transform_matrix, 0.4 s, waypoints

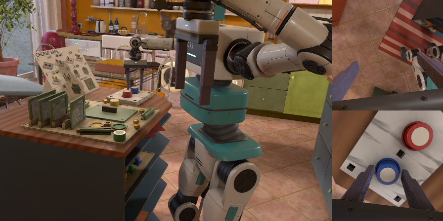R 181 -637 913, 1 0 -100, 98 -19 1, 61. L 310 370 1170, 0 0 -100, 0 -100 0, 128. Base. Camera 618 1008 1356, -34 -88 -32, -94 34 5
right matrix: 0.187 0.982 0.005 0.181 0.982 -0.187 -0.003 -0.637 -0.002 0.006 -1.000 0.913; gripper: 0.061
left matrix: 1.000 0.001 0.001 0.310 0.001 -1.000 0.000 0.370 0.001 0.000 -1.000 1.170; gripper: 0.128
base: 0.000 0.000 0.000

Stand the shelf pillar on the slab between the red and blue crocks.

right matrix: 0.120 0.993 0.002 0.204 0.993 -0.120 -0.006 -0.614 -0.006 0.002 -1.000 0.954
